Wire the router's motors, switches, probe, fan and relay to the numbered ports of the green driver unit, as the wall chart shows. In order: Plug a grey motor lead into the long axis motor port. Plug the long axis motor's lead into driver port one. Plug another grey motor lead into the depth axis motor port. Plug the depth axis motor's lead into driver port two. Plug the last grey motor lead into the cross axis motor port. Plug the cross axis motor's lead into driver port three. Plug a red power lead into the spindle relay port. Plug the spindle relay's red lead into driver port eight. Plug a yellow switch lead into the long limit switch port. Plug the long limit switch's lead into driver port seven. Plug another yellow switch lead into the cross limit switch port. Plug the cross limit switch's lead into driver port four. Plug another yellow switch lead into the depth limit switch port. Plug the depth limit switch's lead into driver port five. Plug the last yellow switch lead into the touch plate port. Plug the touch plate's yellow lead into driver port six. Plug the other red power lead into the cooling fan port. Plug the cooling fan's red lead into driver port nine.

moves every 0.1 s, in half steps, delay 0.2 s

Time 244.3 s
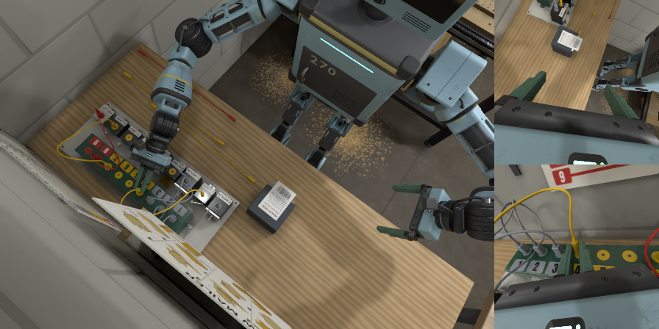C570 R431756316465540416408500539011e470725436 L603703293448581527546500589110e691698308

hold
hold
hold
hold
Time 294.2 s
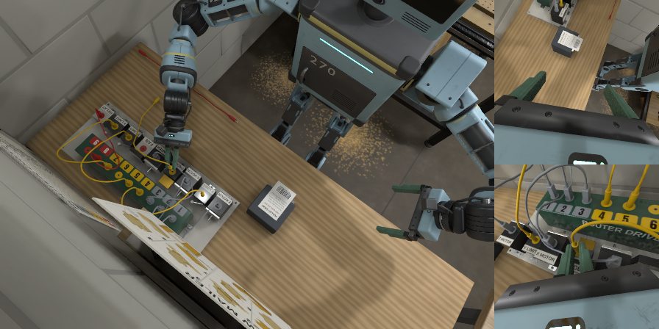C570 R453762336490562422401500513011e468723455 L603703293448581527546500589110e691697308

hold
hold
hold
hold
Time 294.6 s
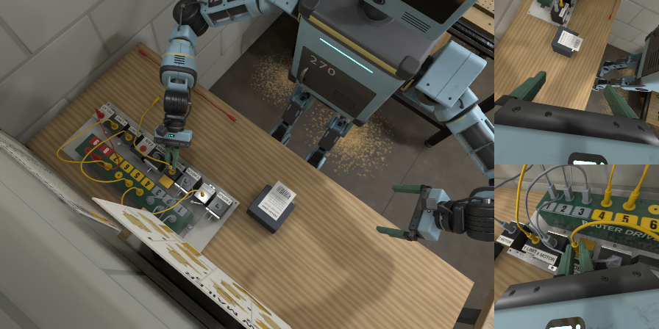C570 R453762336490562422401500513011e468723455 L603703293448581527546500589110e691697308

hold
hold
hold
hold
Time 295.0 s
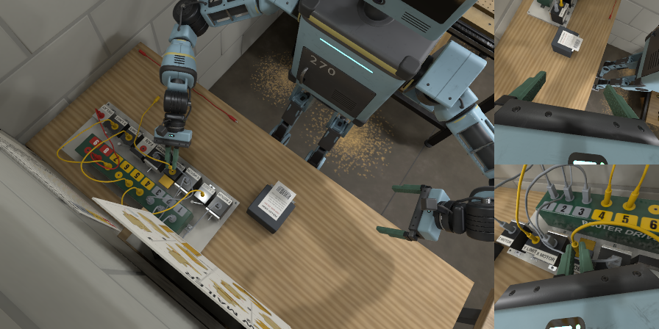C570 R453762336490562422401500513011e468723455 L603703293448581527546500589110e691697308

hold
hold
hold
hold
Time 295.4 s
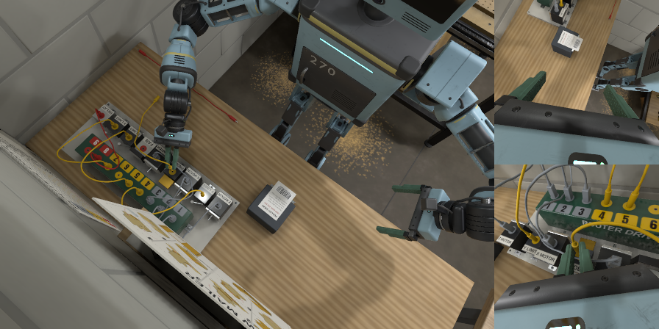C570 R453762336490562422401500513011e468723455 L603703293448581527546500589110e691697308

hold
hold
hold
R500502500
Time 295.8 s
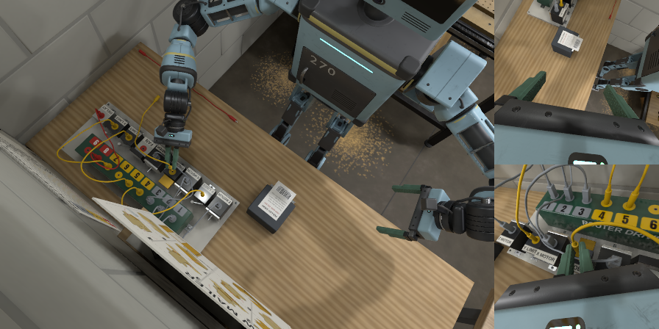C570 R453762336490562422401500513011e468723455 L603703293448581527546500589110e691697308

R499508504
R501514506
R499514504
R500514500
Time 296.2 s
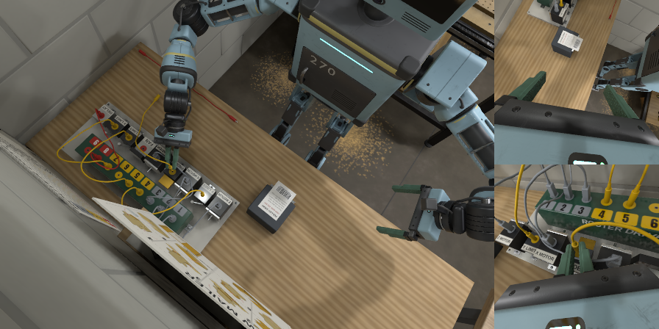C570 R453763336490562422401500513011e468723456 L603703293448581527546500589110e691697308

R500514500
R500514500
R500514500
R500514500
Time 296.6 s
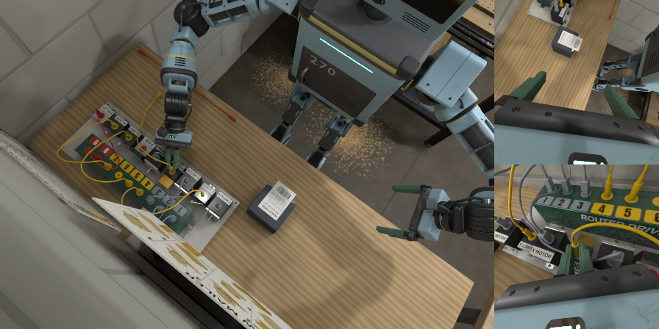C570 R453766337490562422401500513011e468724456 L603703293448581527546500589110e691697308

R502512500
hold
hold
hold
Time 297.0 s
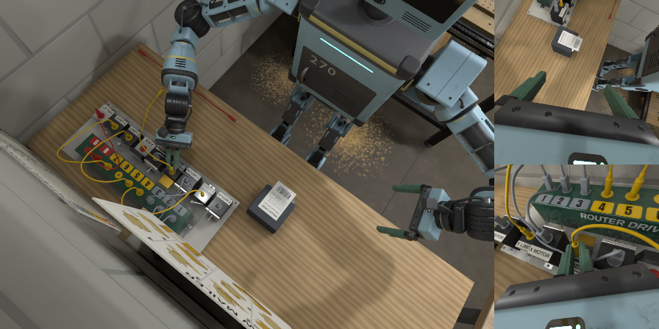C570 R453767337489561421401500513011e469725456 L603703293448581527546500589110e691697308

hold
R500518500
R500526500
R500530500
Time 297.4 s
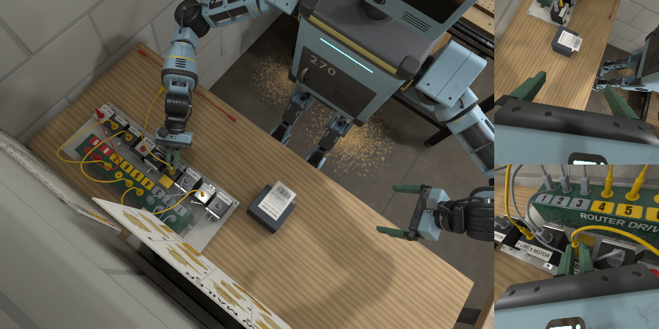C570 R453767337489561421401500513011e469725456 L603703293448581527546500589110e691697308

R500536500
R500536500
hold
hold
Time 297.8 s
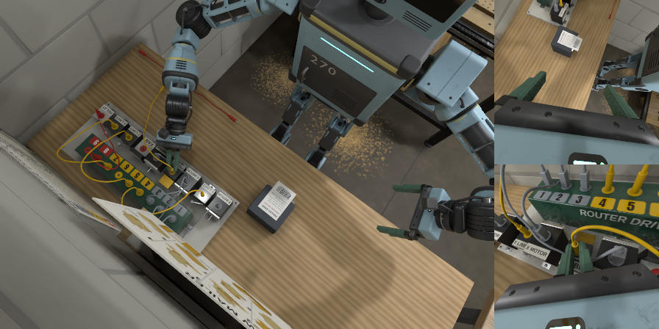C570 R453770337489559420401500513011e469726456 L603703293448581527546500589110e691697308

hold
hold
hold
hold
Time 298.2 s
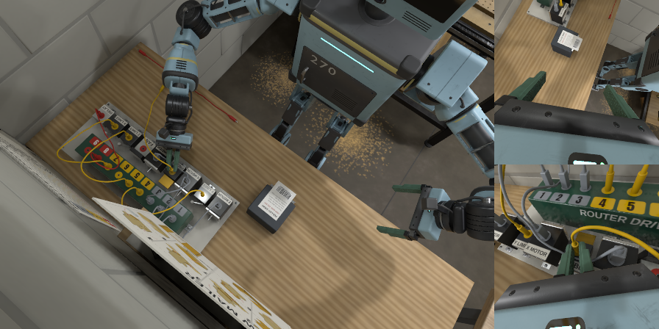C570 R453770337489559420401500513011e469726456 L603703293448581527546500589110e691697308

hold
hold
hold
hold
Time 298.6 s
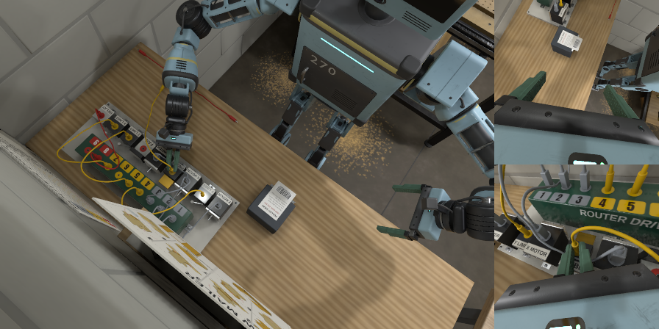C570 R453770337489559420401500513011e469726456 L603703293448581527546500589110e691698308

hold
hold
hold
hold
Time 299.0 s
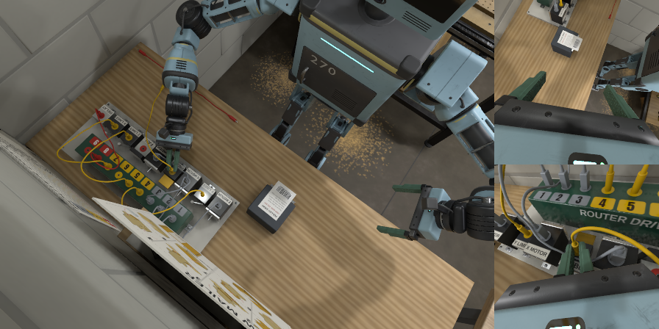C570 R453770337489559420401500513011e469726456 L603703293448581527546500589110e691697308

hold
hold
hold
hold
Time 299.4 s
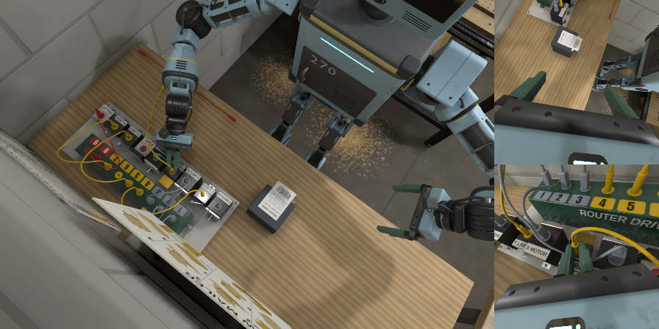C570 R453770337489559420401500513011e469726456 L603703293448581527546500589110e691697308

hold
hold
hold
hold
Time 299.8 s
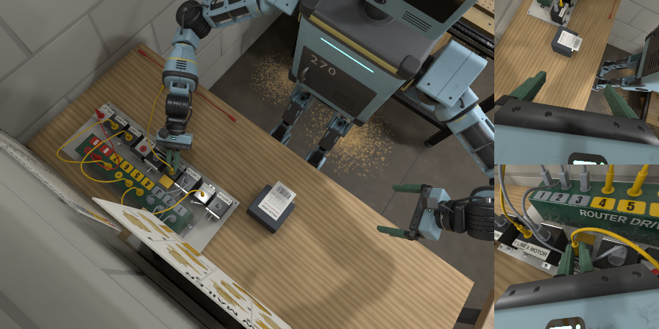C570 R453770337489559420401500513011e469726456 L603703293448581527546500589110e691697308

hold
hold
hold
hold
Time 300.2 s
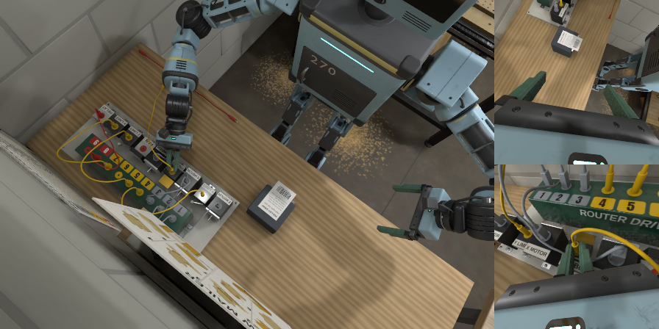C570 R453770337489559420401500513011e469726456 L603703293448581527546500589110e691697308

hold
hold
hold
hold
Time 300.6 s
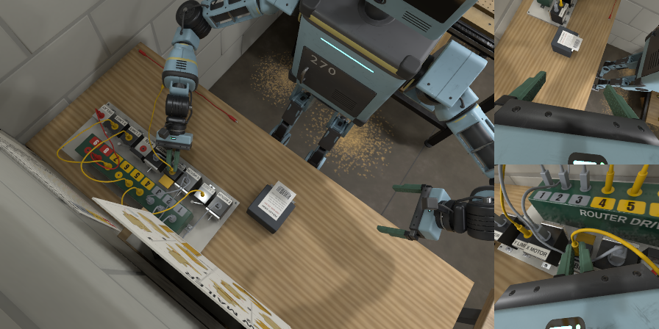C570 R453770337489559420401500513011e469726456 L603703293448581527546500589110e691697308

hold
hold
hold
hold
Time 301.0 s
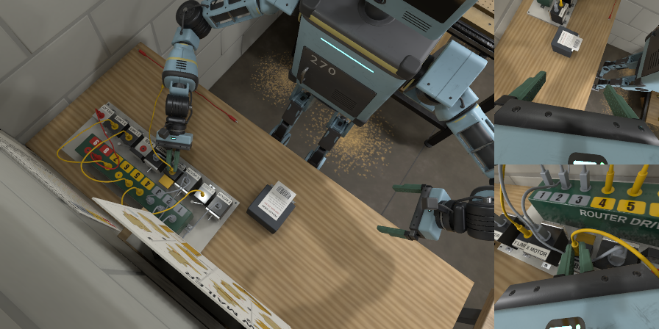C570 R453770337489559420401500513011e469726456 L603703293448581527546500589110e691697308

R500514500e497496495
R500504500504502499514e495490497
R502502500504500499500e499494498
R500498500502500499500
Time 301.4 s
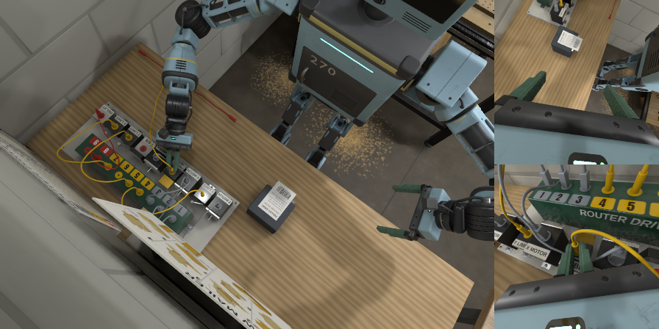C570 R453770336489560421401500513011e469726456 L603703293448581527546500589110e691698308

hold
R499504504
R502496511
R503486523
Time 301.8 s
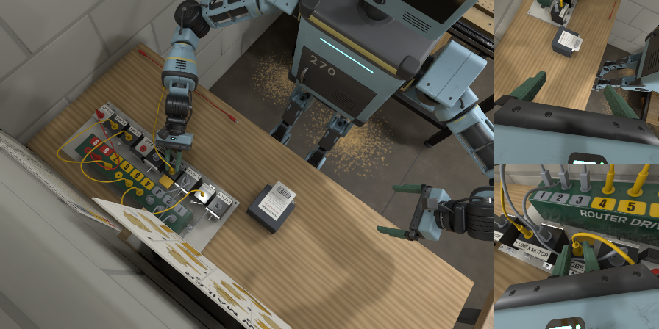C570 R453769336489561421401500513024e469725456 L603703293447581527546500589110e691697308

R505466540
R506446553502500500500
R508422551511500498500
R506402543521500497500
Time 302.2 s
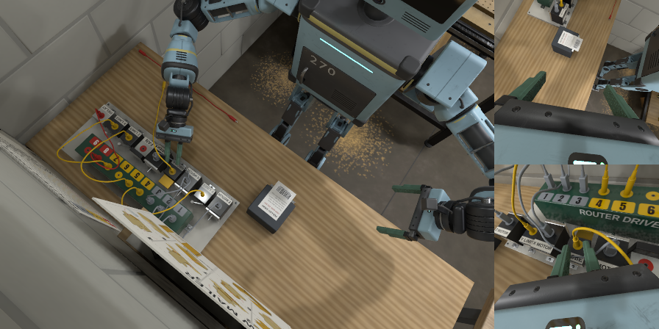C570 R454765341489561422401500514025e468722461 L603703293448581527546500589110e691697308

R504394534532500495500
R507396530536500494500
R519406542539500493500
R532424555538500495500e488452483
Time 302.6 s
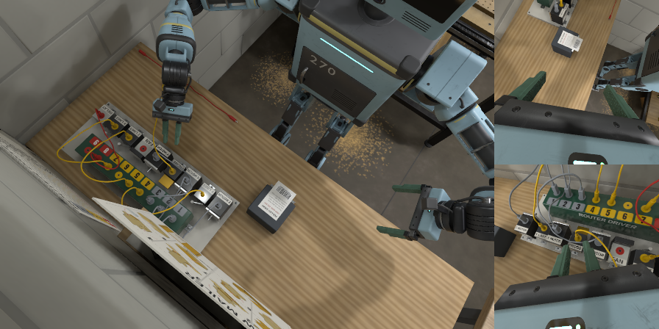C570 R455742352490574434401500514025e465711466 L603703293448581527546500589110e691697308

R538456556528500496500
R535486550519500496500
R522502530
hold
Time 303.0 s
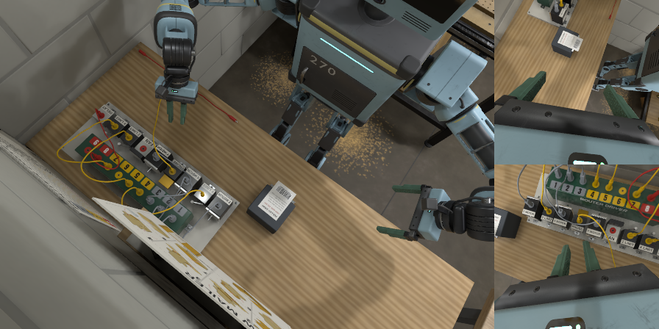C570 R462729363493588452401500514025e462701464 L603703293448581527546500589110e691697308

R500502500
hold
hold
hold
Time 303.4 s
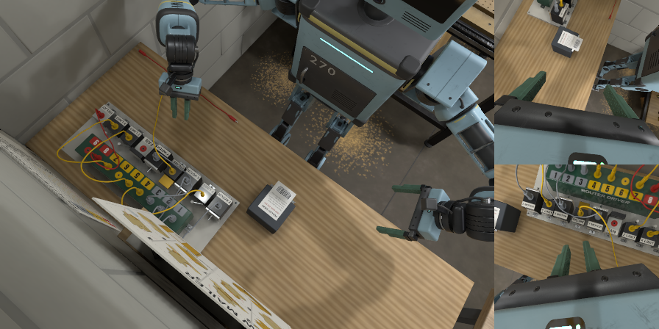C570 R464729366494589455401500514025e462701465 L603703293448581527546500589110e691697308

R487510528509500498500
R471520561517500498500
R456528588528500496500
R448532605536502494500
R447534609543502494500
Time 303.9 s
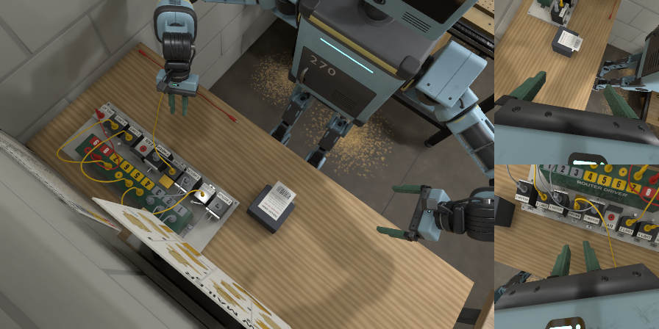C570 R462730370494591459401500514025e463700469 L603703293448581527546500589110e691697308

R450534607545502492500
R450534607547502493500
R450538607547502493500
R453548602547502493500
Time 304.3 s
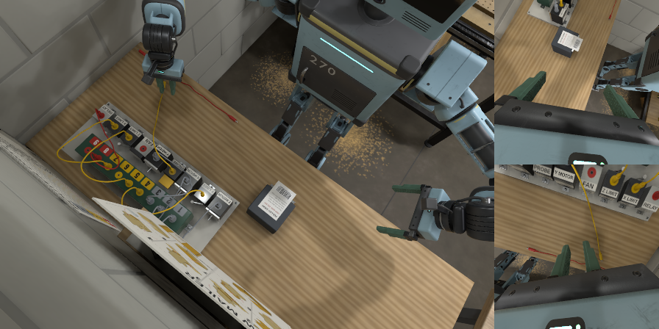C570 R451737392498599485401500515025e464697476 L603703293448581527546500589110e691697308

R457562593547502493500
R470584567543502494500
R484600541538502495500
R493590521527500498500e496530464
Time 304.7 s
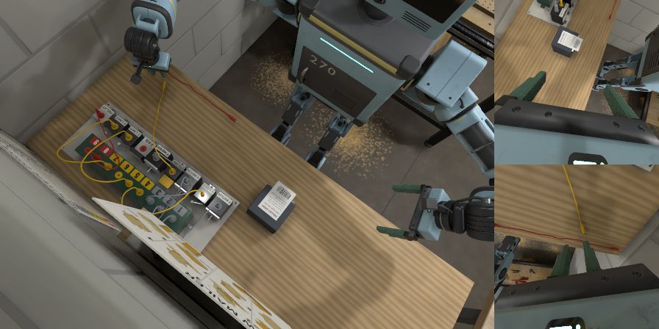C570 R440746415504598519401501516025e465699477 L603703293448581527546500589110e691697308

R498568508515500499500e498520475
R500536502
hold
hold
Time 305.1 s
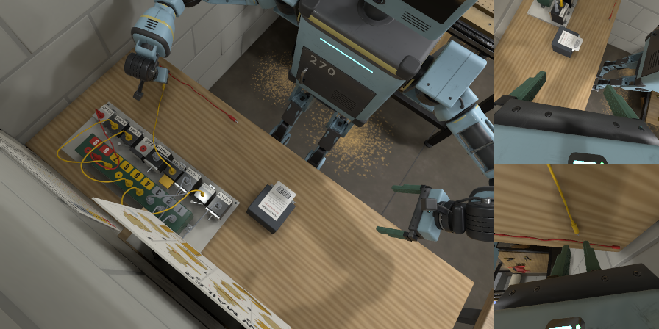C570 R437767423508590542402500518025e464705470 L603703293448581527546500589110e691697308

hold
hold
R503538513500490500500
R507570524500480500500
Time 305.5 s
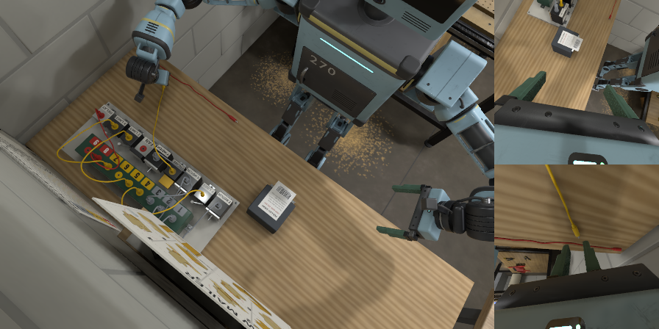C570 R437768423508590543402500518025e464706469 L603703293448581527546500589110e691697308

R505570522500484500500
R500550508
R500532500
R500518498
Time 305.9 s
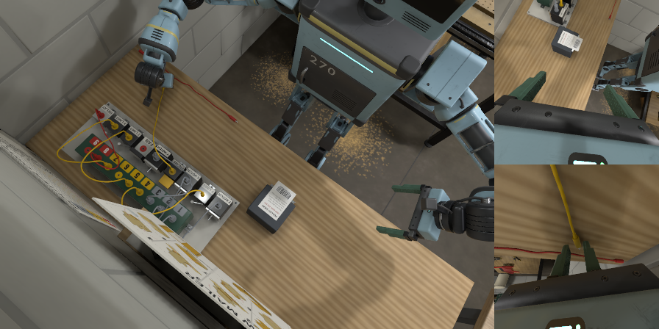C570 R438780427504590544400500508025e465708471 L603703293448581527546500589110e691697308

R500508500
R500508500500500500475
hold
hold
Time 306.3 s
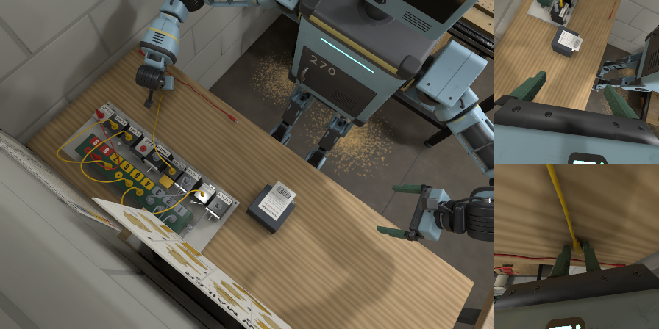C570 R438783427503590543400500508025e465710470 L603703293448581527546500589110e691697308

hold
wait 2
R500490502
R500468500
R496432489491498502500
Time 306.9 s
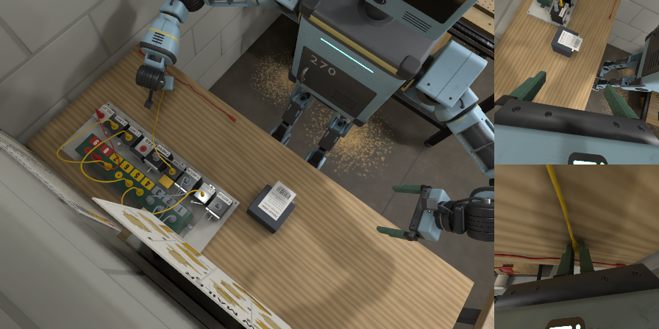C570 R438783427504590544400500508011e465710470 L603703293448581527546500589110e691697308

R495408476481498504500
R490398456472496506500
R482398436465496508500
R480404421461496509500
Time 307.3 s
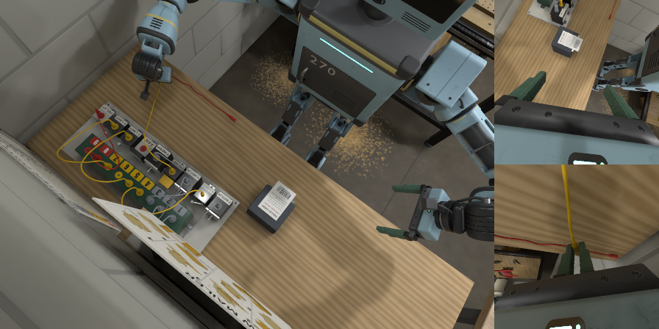C570 R437768423501594534400498506011e465705475 L603703293448581527546500589110e691697308

R479410415459496509500
R478414412457498508500
R476416410455498508500
R478420404453500507500
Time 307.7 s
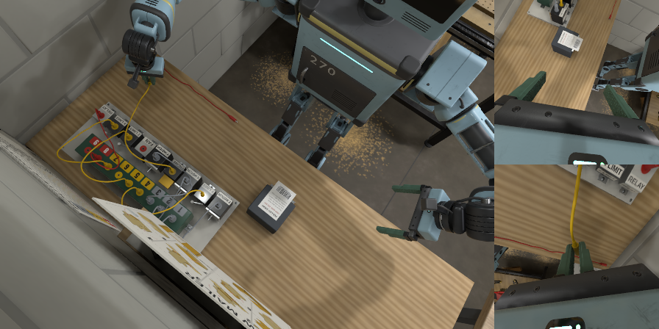C570 R433746406494600505400493505011e464699475 L603703293448581527546500589110e691697308

R476426402451502509500
R473434397451502509500e493494476
R472438393453504507500
R471448388453508507500
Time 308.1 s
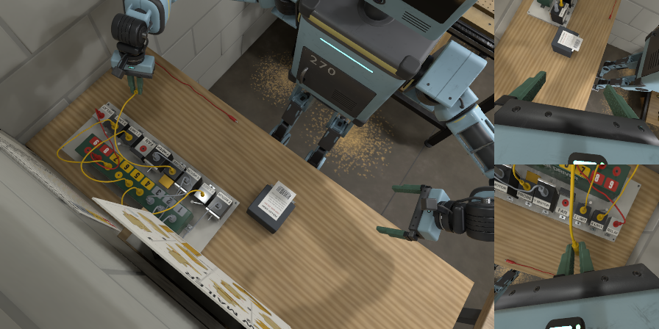C570 R427729385488595470401490508011e463698471 L603703293448581527546500589110e691697308

R470456384451510507500
R469468381453510505500
R467480379455512506500
R470500378458514504500
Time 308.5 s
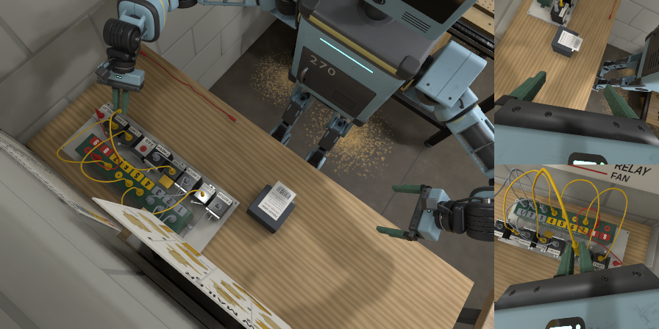C570 R421718360481578440402490518011e462699462 L603703293448581527546500589110e691697308

R470522384458516504500
R474560410462516503500
R481592440468516503500
R491612469477512501500
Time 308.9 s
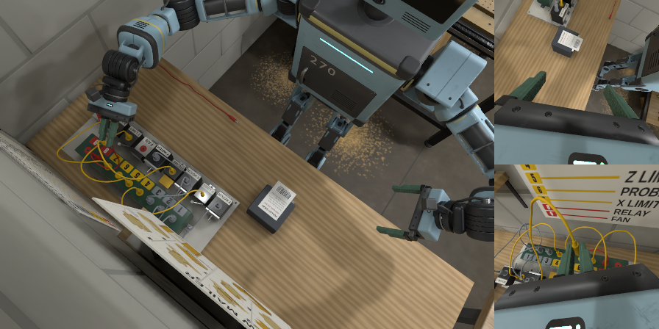C570 R415719335472555421405496530011e462706447 L603703293448581527546500589110e691697308

R497612487485508501500
R499596498
R502574500
R501548502
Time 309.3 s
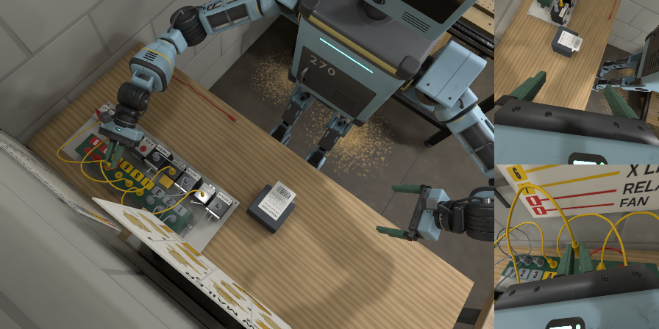C570 R412742329466543417408500538011e467719443 L603703293448581527546500589110e691697308

R502530500
R500514500
R500506500
hold
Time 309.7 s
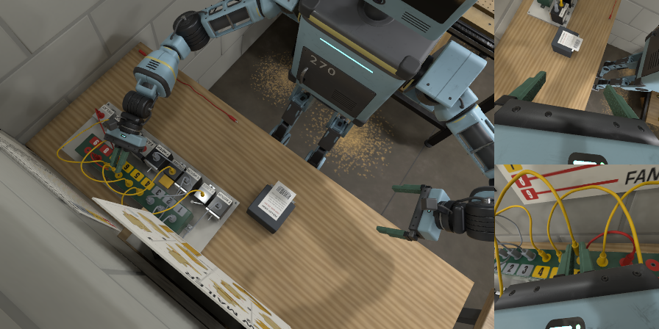C570 R413751329465543417408500539011e469723442 L603703293448581527546500589110e691697308

hold
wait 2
R498506500493500502500
R498514500488500505500
R500516500
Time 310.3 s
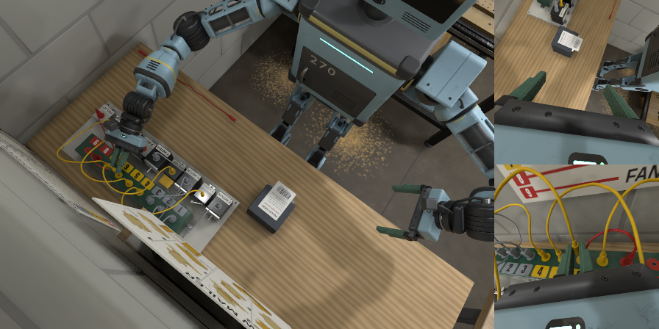C570 R413751329465543417408500539011e469724442 L603703293448581527546500589110e691697308

R498512500
R498512500498500500500
R500514500e500498500
R502514500
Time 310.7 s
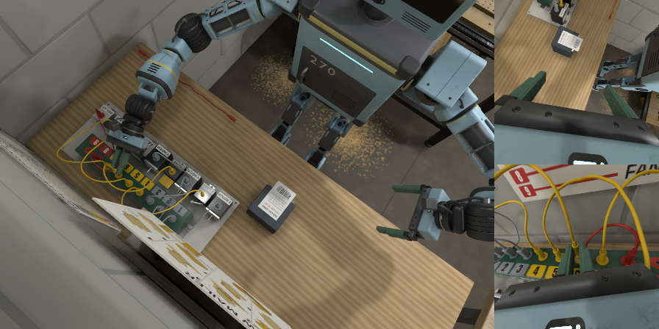C570 R412754329464538415408500539011e470726443 L603703293448581527546500589110e691697308

R500512500
hold
hold
hold
